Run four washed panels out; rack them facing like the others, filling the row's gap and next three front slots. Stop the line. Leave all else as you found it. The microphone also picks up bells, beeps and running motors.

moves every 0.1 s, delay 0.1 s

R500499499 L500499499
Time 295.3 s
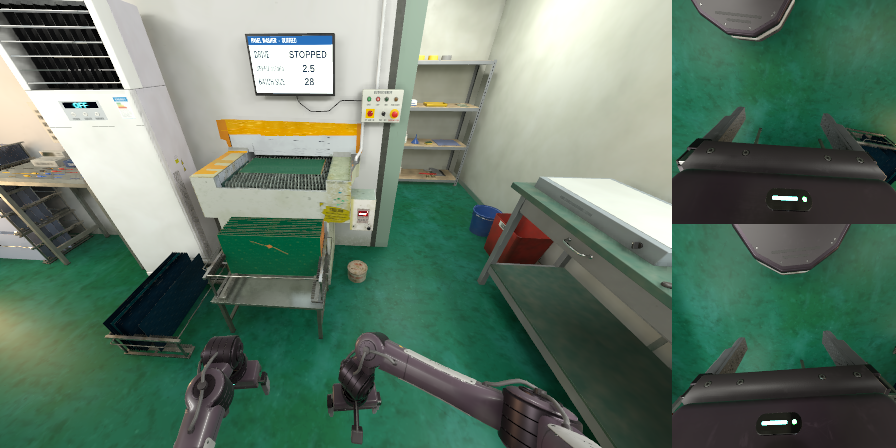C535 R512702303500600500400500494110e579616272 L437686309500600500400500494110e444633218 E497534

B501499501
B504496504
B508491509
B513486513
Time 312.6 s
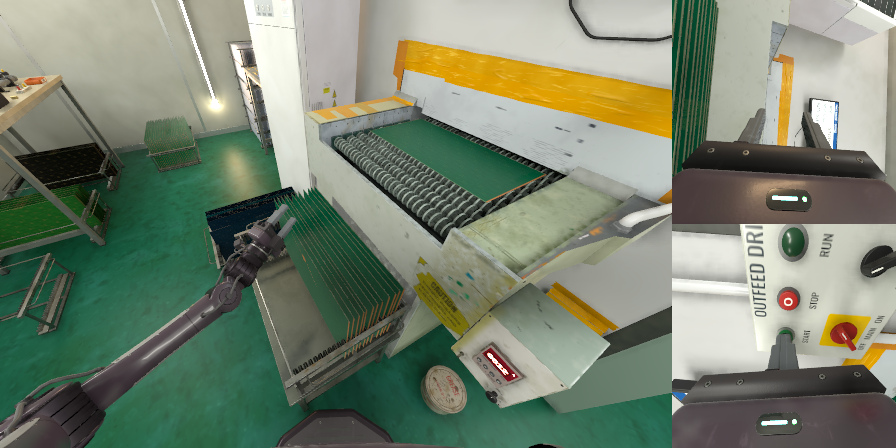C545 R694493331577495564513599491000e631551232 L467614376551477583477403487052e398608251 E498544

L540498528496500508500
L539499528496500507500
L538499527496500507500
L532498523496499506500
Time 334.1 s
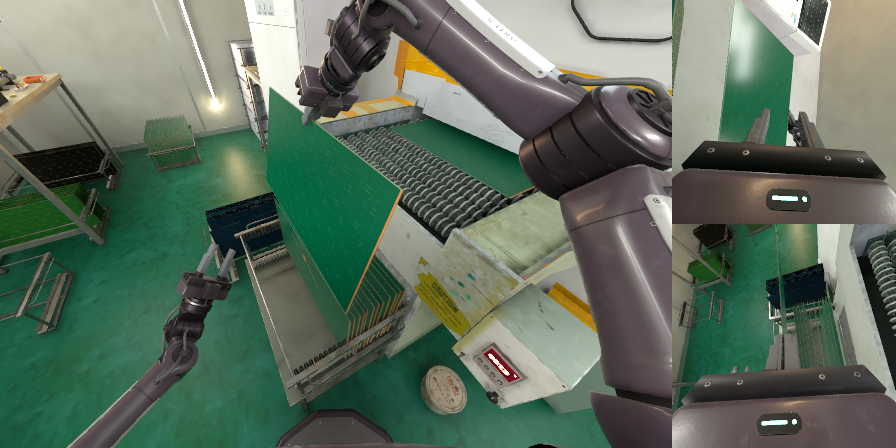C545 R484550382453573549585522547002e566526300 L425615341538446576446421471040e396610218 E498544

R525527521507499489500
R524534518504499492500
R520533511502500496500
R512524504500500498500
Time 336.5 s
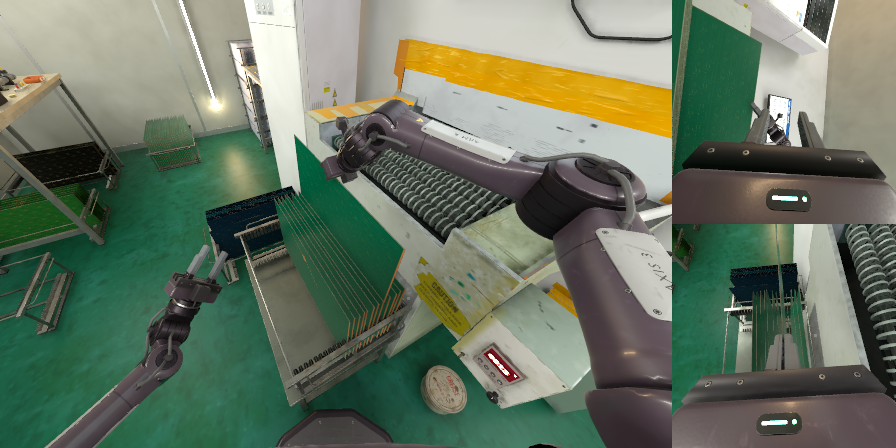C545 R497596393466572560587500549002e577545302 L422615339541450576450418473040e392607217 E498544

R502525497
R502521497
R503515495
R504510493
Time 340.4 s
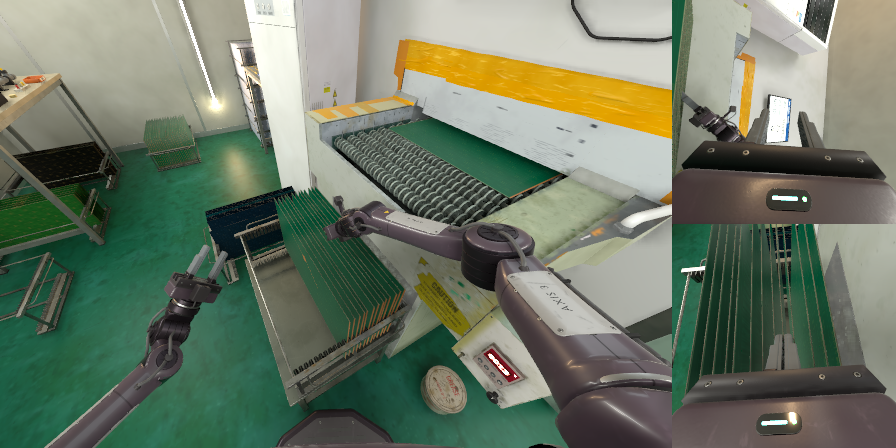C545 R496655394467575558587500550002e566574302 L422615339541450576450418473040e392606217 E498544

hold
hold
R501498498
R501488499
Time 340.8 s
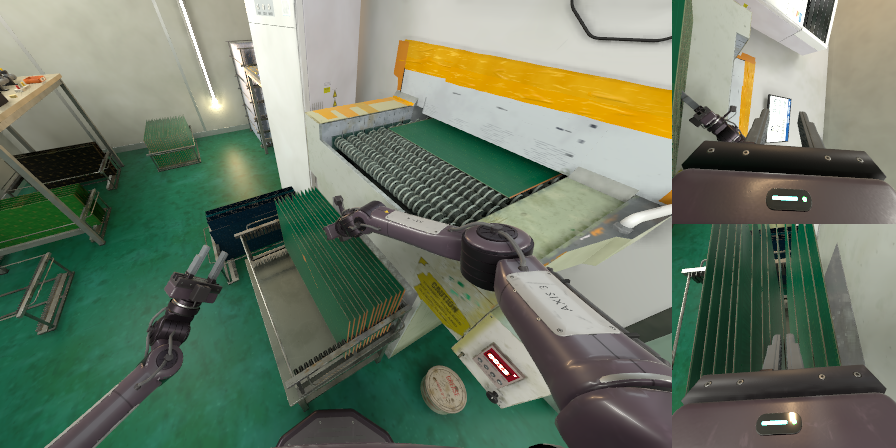C545 R496655395467575558587500550007e566574302 L422615340541450576450418473040e392606217 E498544

R502474499
R503459499501501501500
R505449498
R510444496501502502500
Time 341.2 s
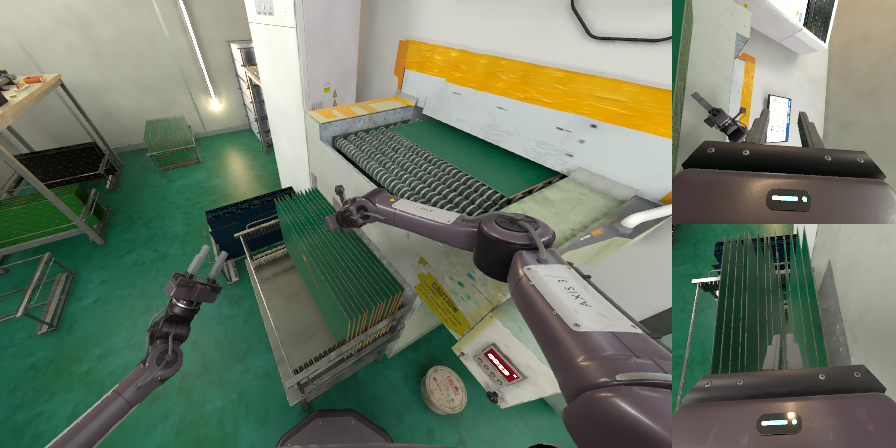C545 R496645395467574558587500549007e570569303 L422615339541450576450418473040e392606217 E498544

R517443495503505504493
R526445493505508506500
R532446491506509508500
R537447490506510509500
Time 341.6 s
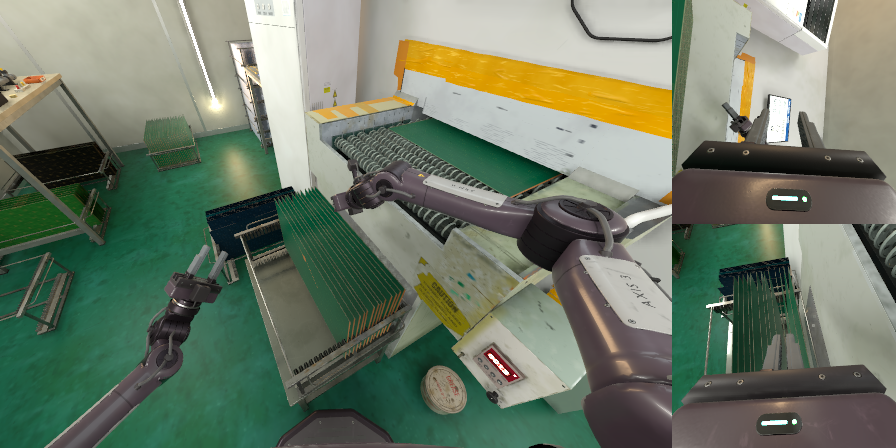C545 R505617392467568566591504541007e584560300 L422615339541450576450418473040e392606217 E498544

R539447490507511509500
R539448490508512510500
R539448489508512510500e533489475
R540448489507511510500
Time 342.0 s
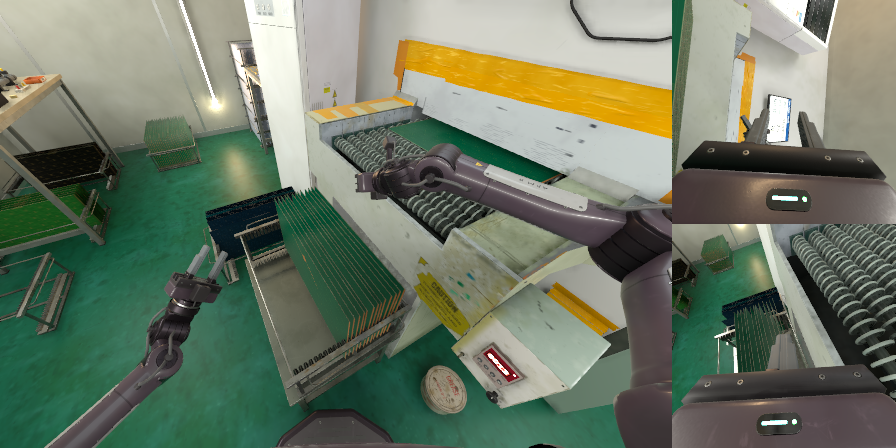C545 R521594388471555578596513526000e602555290 L422615340541450576450418473040e392606218 E498544

R541448489507511510500
R541448489507512509500
R540447489508512509500
R540448489508512509500 L500499499
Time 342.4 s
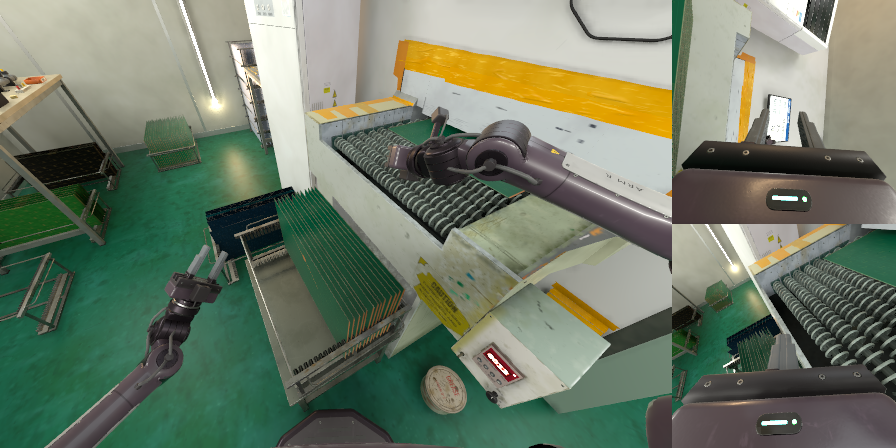C545 R539571383478542588596525512000e614551278 L422615340541450576450418473040e392607218 E498544

R540448489507511510500 L501499500
R540448489507511510500 L512499508499500502500
R541448489508512509500 L524498517498500505500
R541448488508512509500e509490481 L531497522497499506500
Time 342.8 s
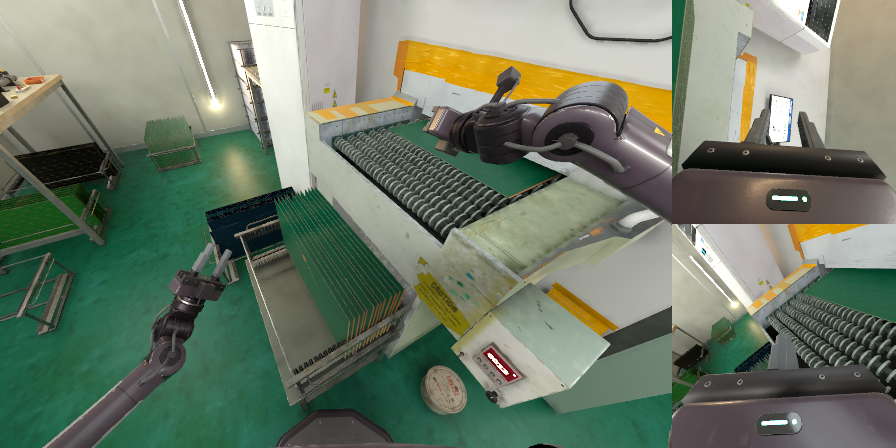C545 R557548379489529595592539499000e622548268 L426615343542451577451417474040e392607219 E498544

R542449487508512510500e508490481 L534498524496499506500
R545452485508512510500e507496483 L535499524496500507500
R547455483508512510500 L535499525496500507500
R549458481508513510500 L535498525496500507500
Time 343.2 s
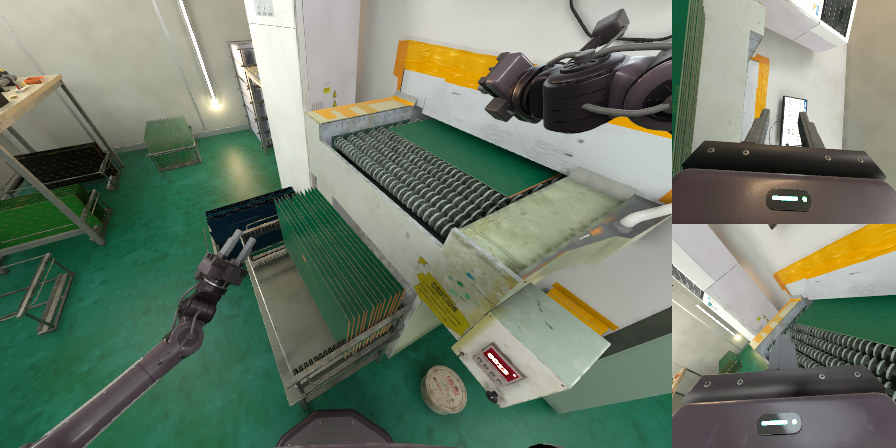C545 R576527373503517599584553488000e625545259 L441614354546460579460411478040e392607228 E498544

R552462479509513510500 L535498524496500507500
R555467478509513510500 L534499524496500507500
R557472476509513511500 L535498524496500506500
R557477475509513511500 L535498524496500506500
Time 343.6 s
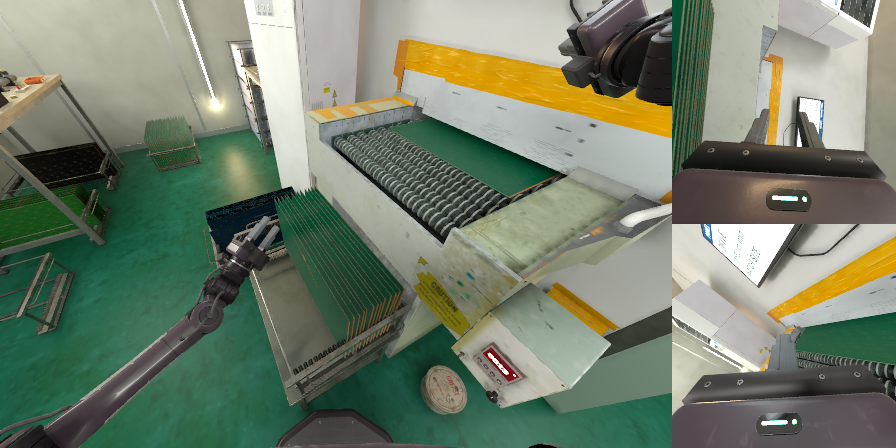C545 R600511364521506598571568481000e629546250 L456614365549469581469406483040e395609238 E498544

R558480473509514511500 L534498524496500507500
R559484472509514510500 L533499525496500507500
R558488472509513510500 L533498525496500506500
R559489471509513510500 L534498524496500506500
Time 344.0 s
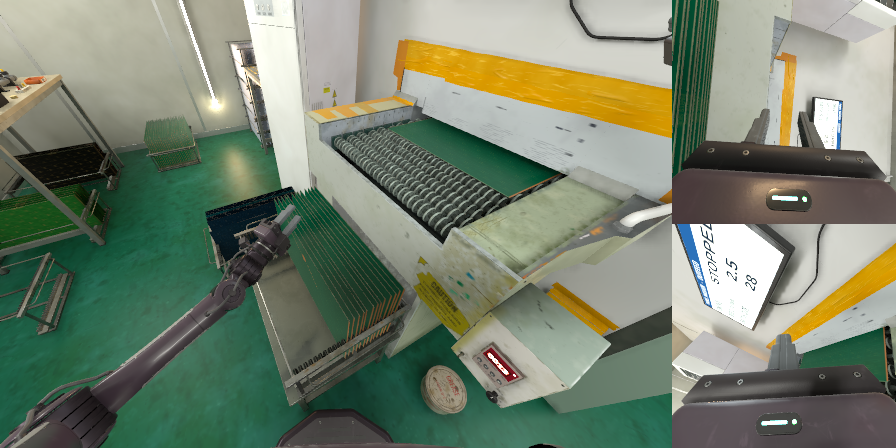C545 R626503352540498592555581478000e631549238 L472613376552479583479403488040e401611250 E498544

R559489470509513510500 L534498524496500507500
R559489470509513511500 L533498524497500507500
R558489470509513511500 L532498523497500506500
R558490470509513510500e500506491 L529499521496500506500
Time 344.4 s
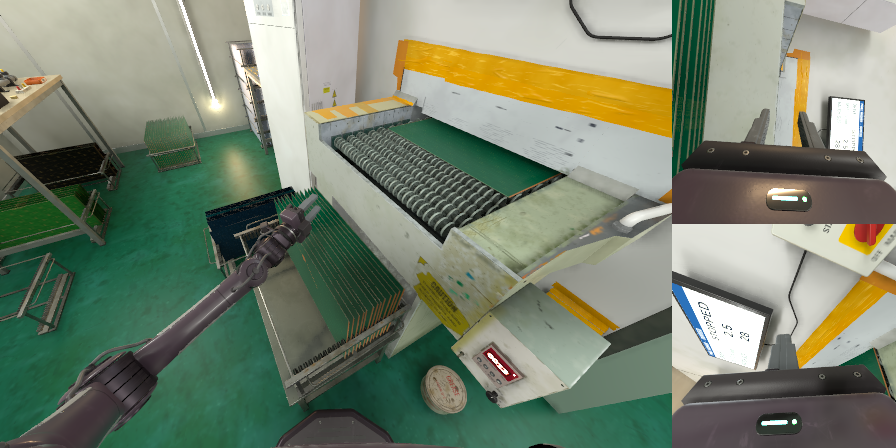C545 R653499340558494581536591481000e631552228 L487612388554488583489401493040e410611262 E498544

R558490470509513510500e500505496 L524498518497499505500
R558489472509512510500e500501500 L514498510498499503500
R556491477508511509500e501498503 L504499502499500501500
R547493491505508506500e501496511
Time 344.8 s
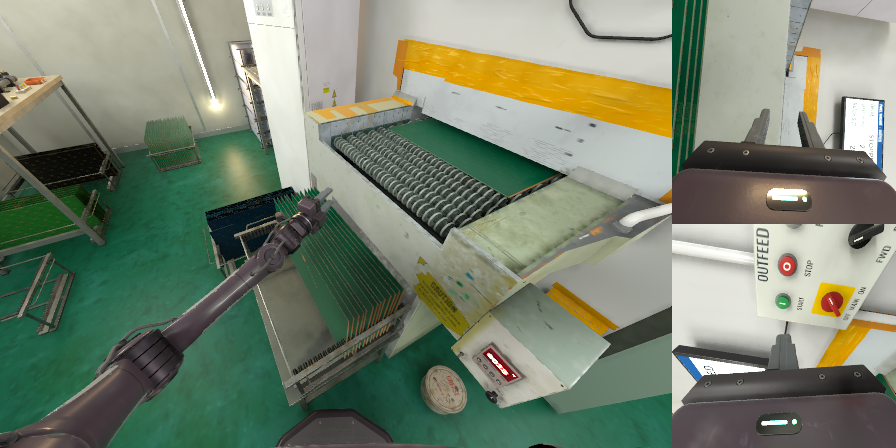C545 R679496328573495568518598489000e630554225 L496612394554495584495400497040e418609271 E498544

R536494506503505503500
R520497509
R505498504
hold
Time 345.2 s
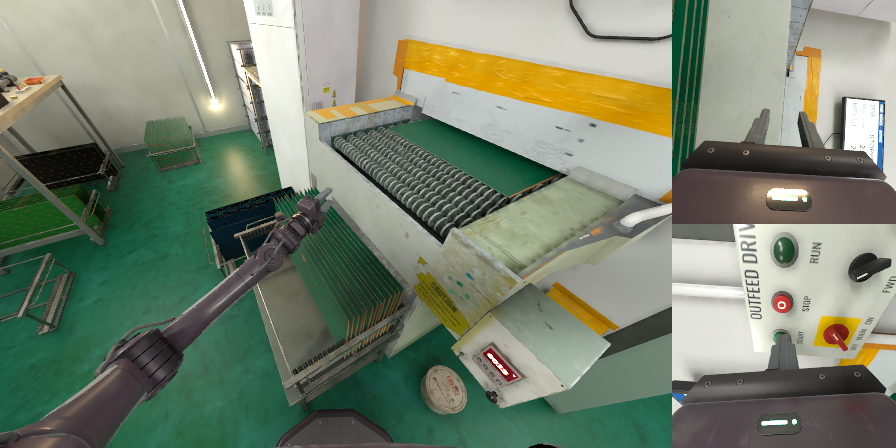C545 R693494329577496563512599491000e631552229 L495613394554495584495400497040e418609271 E498544

hold
hold
hold
R498499500
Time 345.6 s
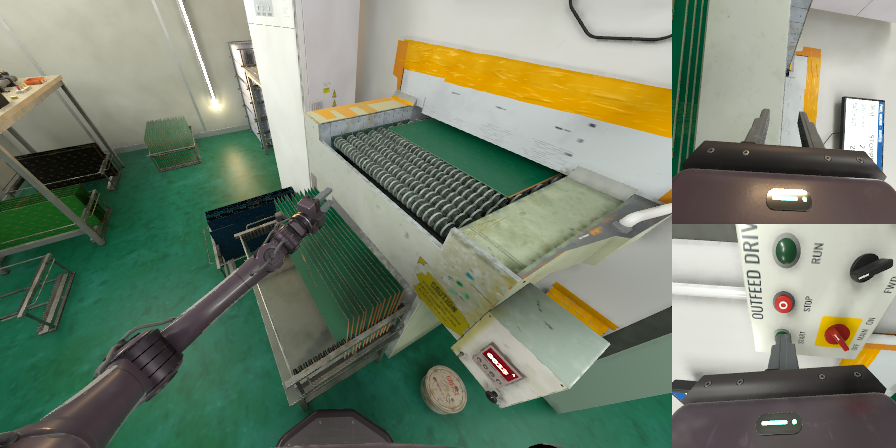C545 R693494329577495563513599491000e631552230 L495612394554495584495400497040e418609271 E498544

R496499500 L498500499
R495498500 L497500499
hold
hold
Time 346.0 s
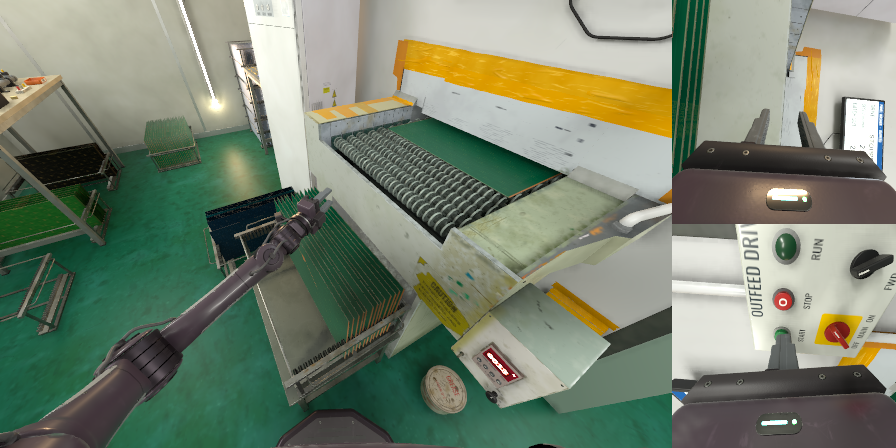C545 R692494330577495563513599491000e631552230 L495613394554495584495400497040e418609271 E498544

hold
R501496501
R503493504
R503494505
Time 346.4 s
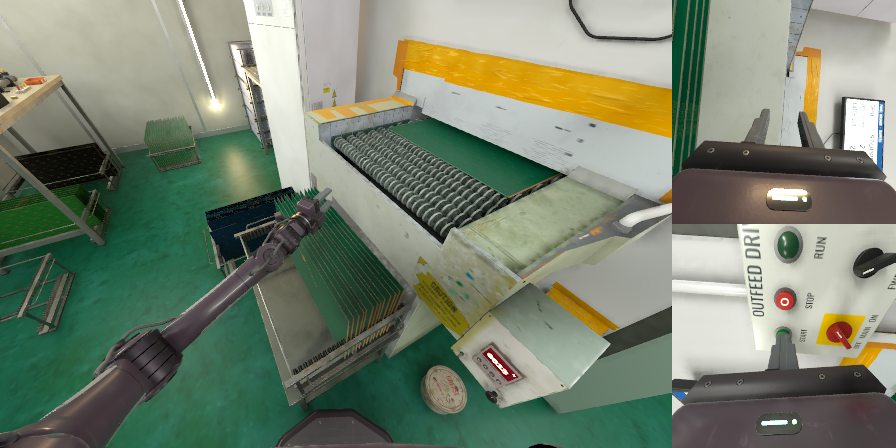C545 R693493330577495563513599491000e631552231 L495613394554495584495400497040e418609271 E498544

R503497503500500499500
R503498501
R503498501
R503498502
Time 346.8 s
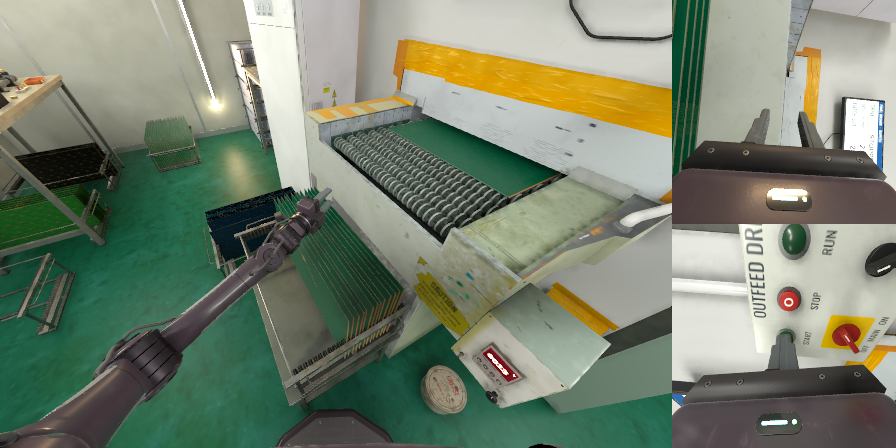C545 R695492332577495563514599491000e631551233 L495613394554495584495400497040e418609271 E498544

R503499502
R501499502
R500499501
R496499497
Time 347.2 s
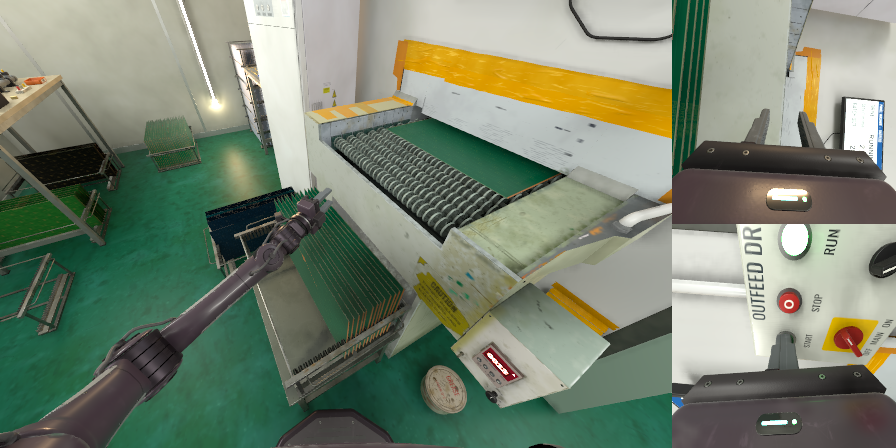C545 R696492333577495563514599491000e631550234 L495613394554495584495400497040e418609271 E498544

R492499491
R496500478
R503499467
R511498466
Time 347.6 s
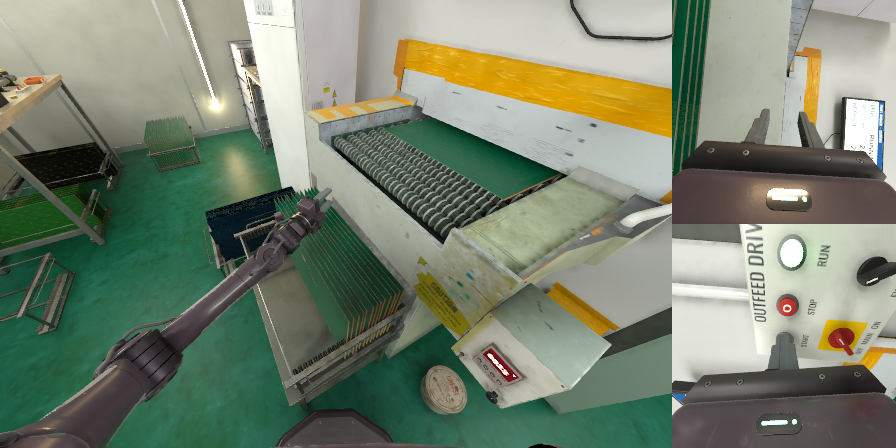C545 R695493327577495563514599491000e631551230 L495613394554495584495400497040e418609270 E498544

R516498472
R511499485
hold
hold
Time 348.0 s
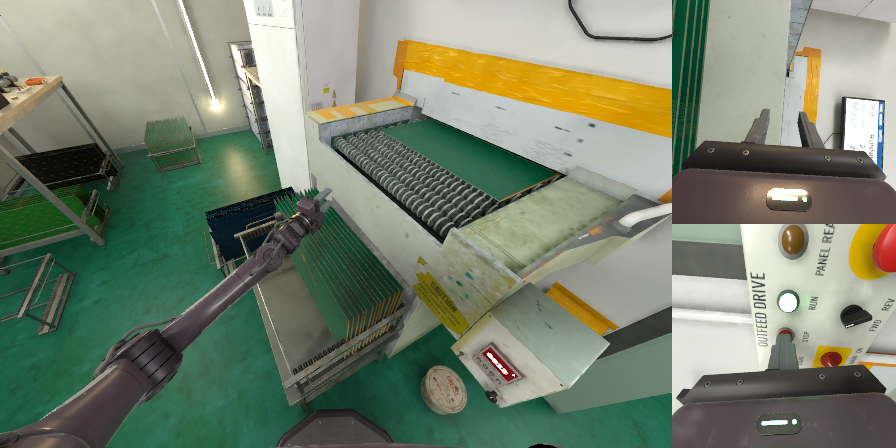C545 R700493318577495563514599491000e630553225 L495613394554495584495400497040e418609271 E498544

hold
hold
hold
R500499497
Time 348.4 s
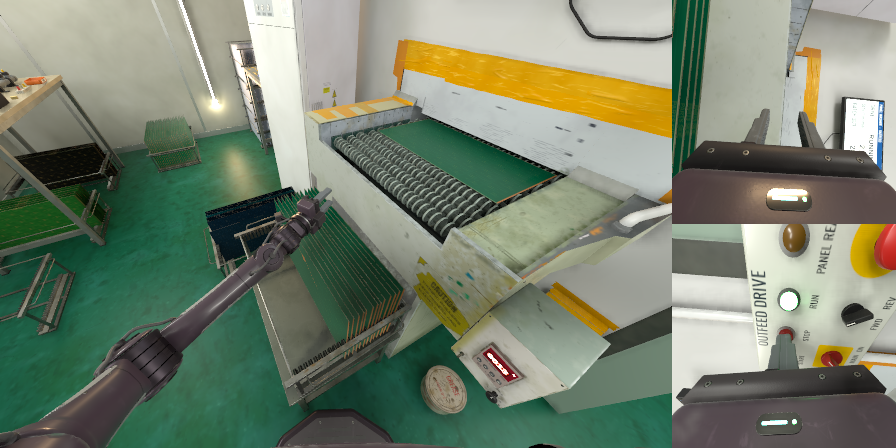C545 R700492318577495563514599491000e631553225 L495613394554495584495400497040e418609271 E498544

R500498497
R499498497
hold
hold
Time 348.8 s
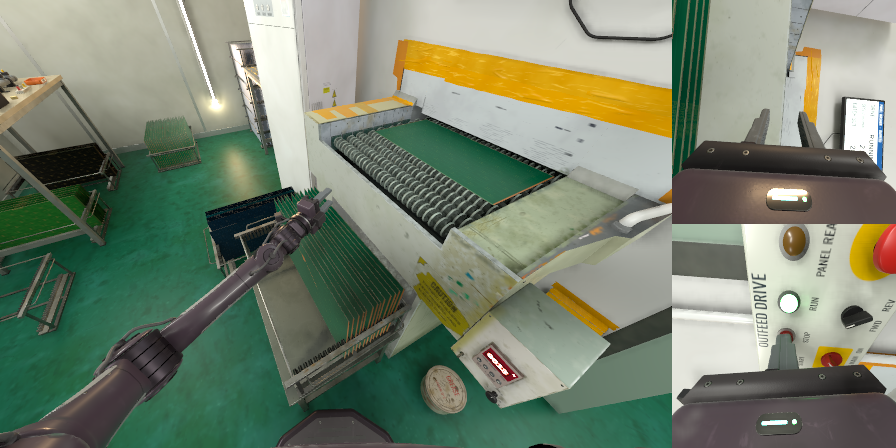C545 R700492318577495563514599491000e631553225 L495613394554495584495400497040e418609271 E498544

hold
hold
hold
hold
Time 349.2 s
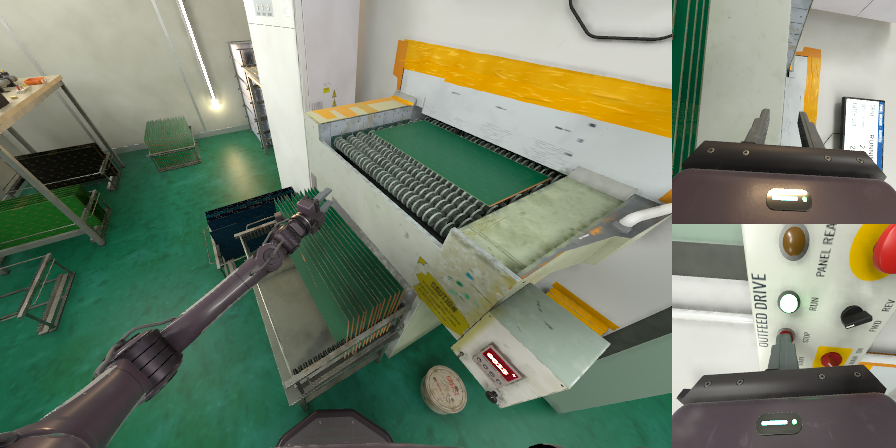C545 R700492318577495563514599491000e631553225 L495613394554495584495400497040e418609271 E498544

hold
hold
hold
hold
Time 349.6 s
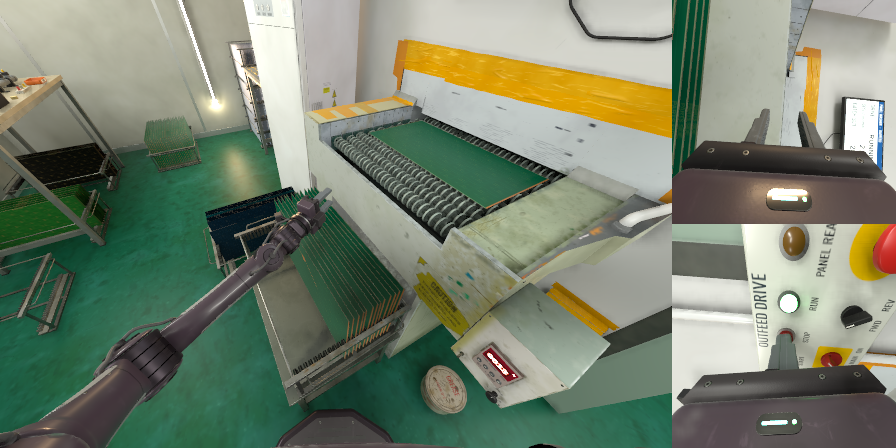C545 R700492318577495563514599491000e631553225 L495613394554495584495400497040e418609271 E498544

hold
hold
hold
hold
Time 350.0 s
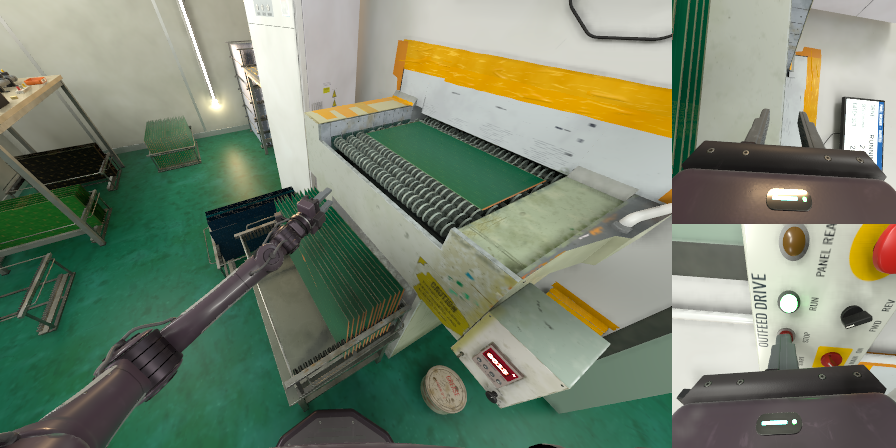C545 R700492318577495563514599491000e631553225 L495613394554495584495400497040e418609271 E498544

hold
hold
hold
hold
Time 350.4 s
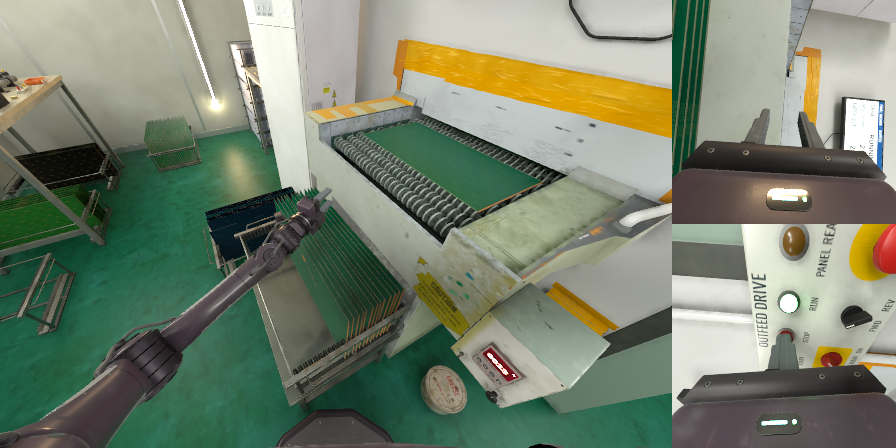C545 R700492318577495563514599491000e631553225 L495613394554495584495400497040e418609271 E498544

hold
hold
hold
hold
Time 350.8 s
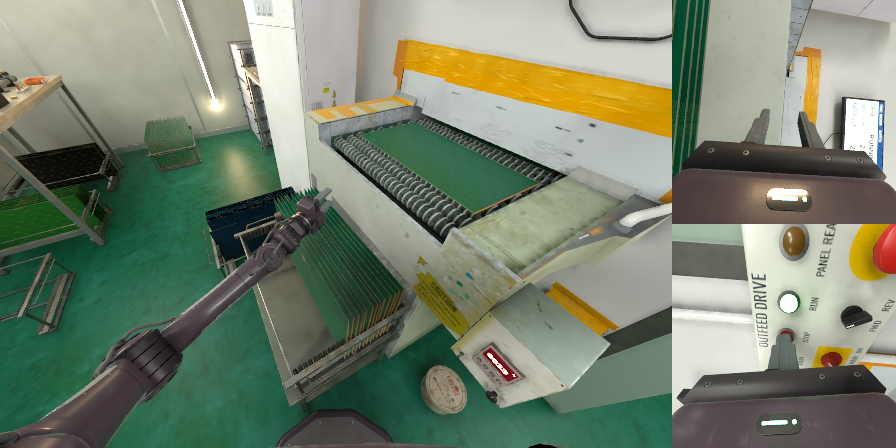C545 R700492318577495563514599491000e631553225 L495613394554495584495400497040e418609271 E498544

hold
hold
hold
hold
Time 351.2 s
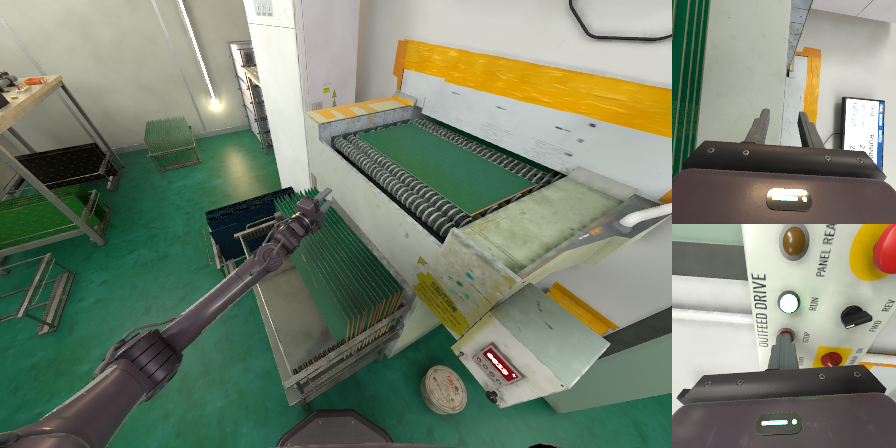C545 R700492318577495563514599491000e631553225 L495613394554495584495400497040e418609271 E498544

hold
hold
hold
hold
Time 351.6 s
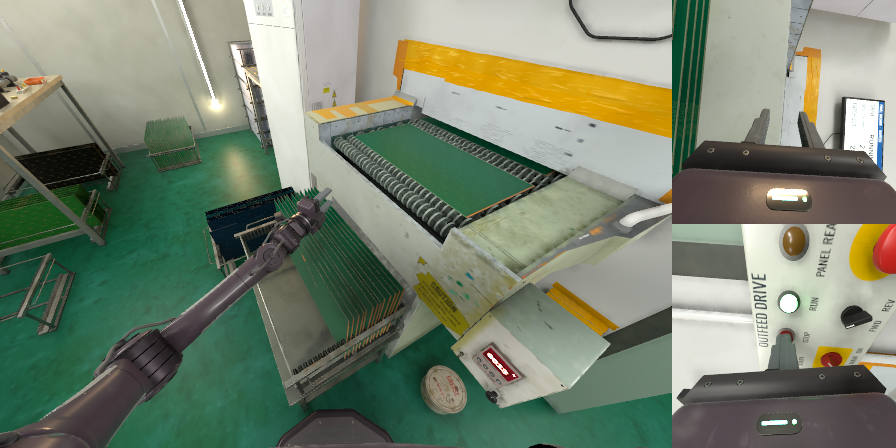C545 R700492318577495563514599491000e631553225 L495613394554495584495400497040e418609271 E498544

hold
hold
hold
hold
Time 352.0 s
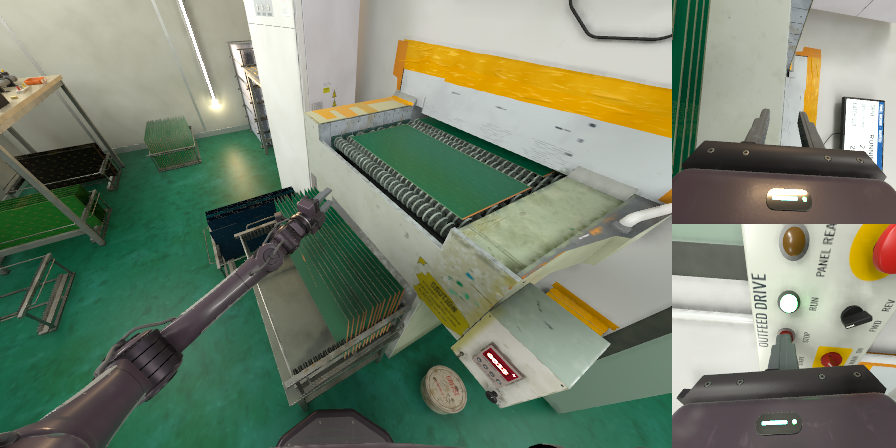C545 R700492318577495563514599491000e631553225 L495613394554495584495400497040e418609271 E498544

hold
hold
hold
hold
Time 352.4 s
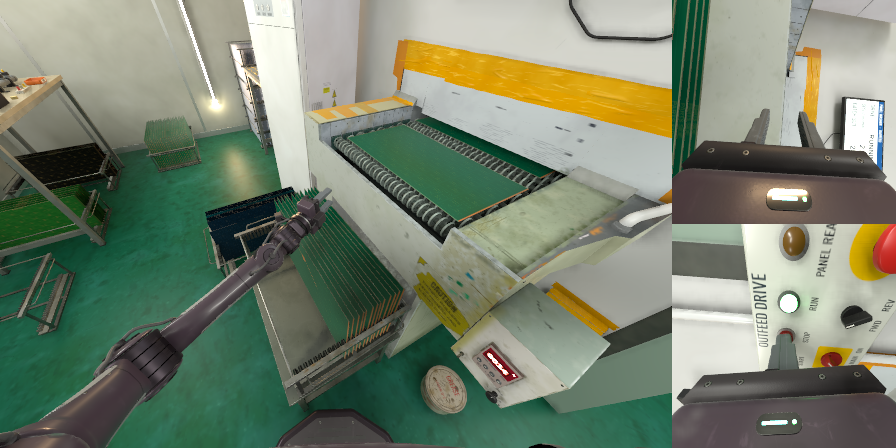C545 R700492318577495563514599491000e631553225 L495613394554495584495400497040e418609271 E498544

hold
hold
hold
hold
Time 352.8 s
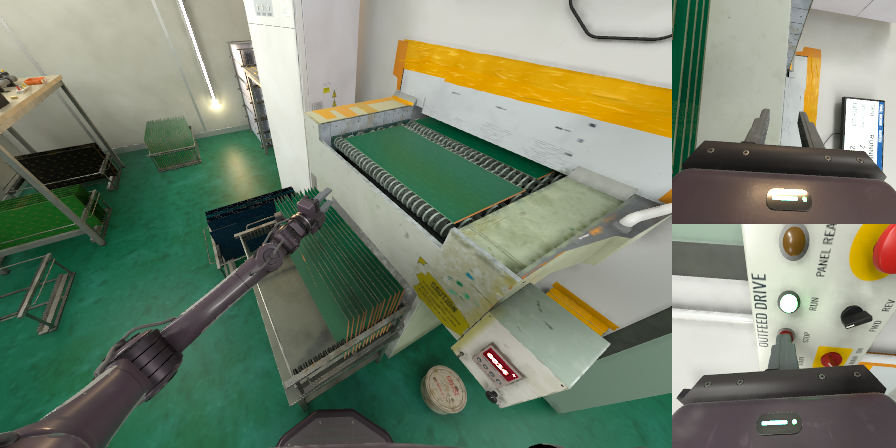C545 R700492318577495563514599491000e631553225 L495613394554495584495400497040e418609271 E498544

hold
hold
hold
hold
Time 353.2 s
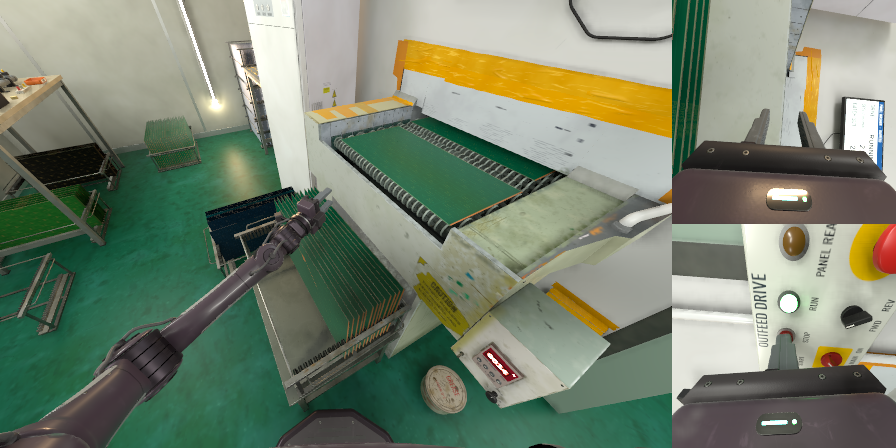C545 R700492318577495563514599491000e631553225 L495613394554495584495400497040e418609271 E498544

hold
hold
hold
hold
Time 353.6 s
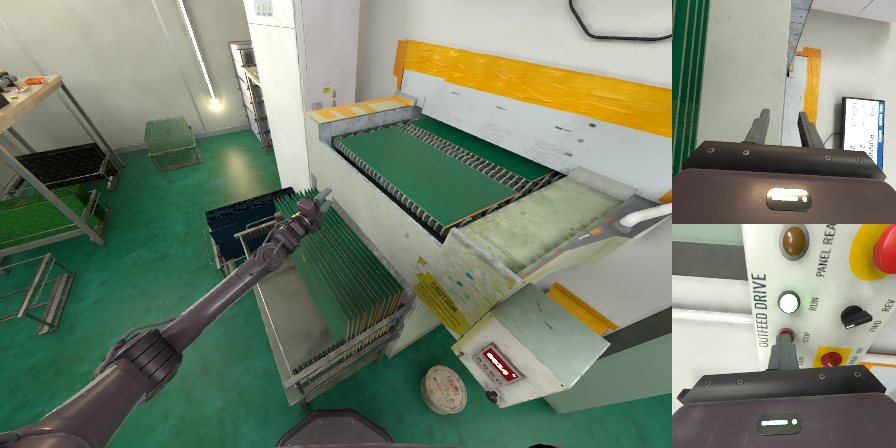C545 R700492318577495563514599491000e631553225 L495613394554495584495400497040e418609271 E498544

hold
hold
hold
hold
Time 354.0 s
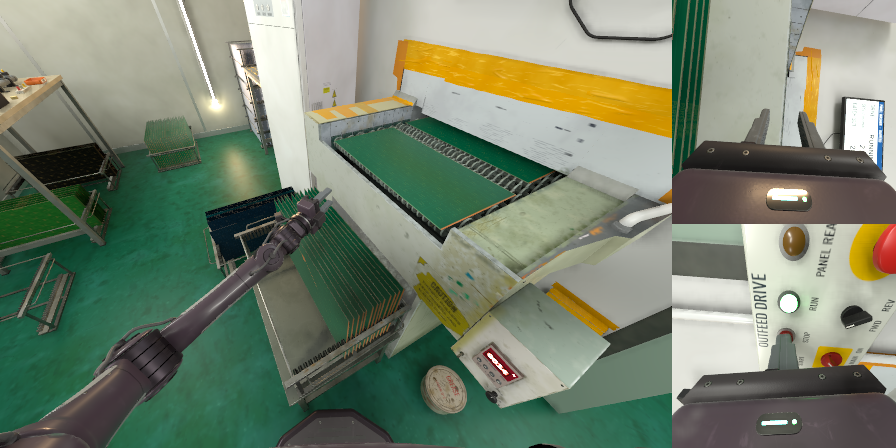C545 R700492318577495563514599491000e631553225 L495613394554495584495400497040e418609271 E498544

hold
hold
hold
hold
